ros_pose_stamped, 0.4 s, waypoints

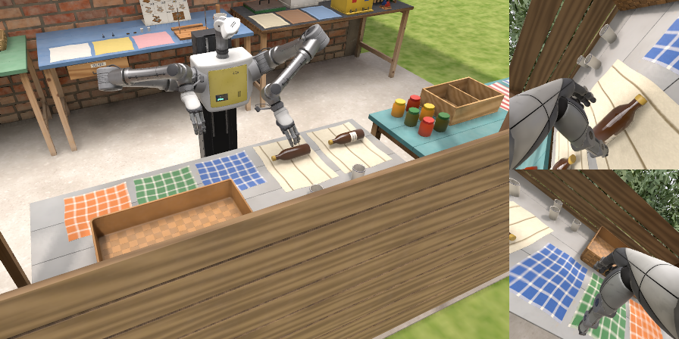R 452 -281 242, 0 0 -100, 100 0 0, 104, tips 9 -10 133, 25 112 135, 7 113 135, -11 113 131. L 559 128 120, 0 31 -95, -100 -1 0, 87, tips 10 0 134, 25 -103 136, 6 -103 135, -11 -104 132. Base. Camera 1933 -683 1188, -71 33 -62, 42 91 0
right_pose: {position: {x: 0.4517, y: -0.2809, z: 0.2420}, orientation: {x: -0.706, y: -0.708, z: -0.001, w: 0.001}}
right_gripper: {position: 0.1037}
right_thumb: {thumb_x: 0.0088, thumb_y: -0.0100, thumb_z: 0.1331}
right_index: {index_x: 0.0249, index_y: 0.1123, index_z: 0.1349}
right_middle: {middle_x: 0.0065, middle_y: 0.1127, middle_z: 0.1353}
right_ring: {ring_x: -0.0114, ring_y: 0.1131, ring_z: 0.1313}
left_pose: {position: {x: 0.5589, y: 0.1284, z: 0.1204}, orientation: {x: -0.701, y: 0.696, z: 0.109, w: 0.112}}
left_gripper: {position: 0.0871}
left_thumb: {thumb_x: 0.0102, thumb_y: 0.0004, thumb_z: 0.1342}
left_index: {index_x: 0.0250, index_y: -0.1029, index_z: 0.1357}
left_middle: {middle_x: 0.0064, middle_y: -0.1029, middle_z: 0.1351}
left_ring: {ring_x: -0.0109, ring_y: -0.1039, ring_z: 0.1317}
base: {forward: 0.0000, left: 0.0000, turn_left: 0.000}

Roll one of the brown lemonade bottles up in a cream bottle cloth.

right_pose: {position: {x: 0.4516, y: -0.2799, z: 0.2424}, orientation: {x: -0.706, y: -0.708, z: -0.001, w: -0.001}}
left_pose: {position: {x: 0.5194, y: 0.1242, z: 0.1383}, orientation: {x: -0.709, y: 0.706, z: 0.002, w: 0.000}}
left_gripper: {position: 0.0870}
left_thumb: {thumb_x: 0.0105, thumb_y: -0.0005, thumb_z: 0.1342}
left_index: {index_x: 0.0250, index_y: -0.1031, index_z: 0.1357}
left_ring: {ring_x: -0.0109, ring_y: -0.1037, ring_z: 0.1317}
base: {forward: 0.0000, left: 0.0001, turn_left: 0.000}
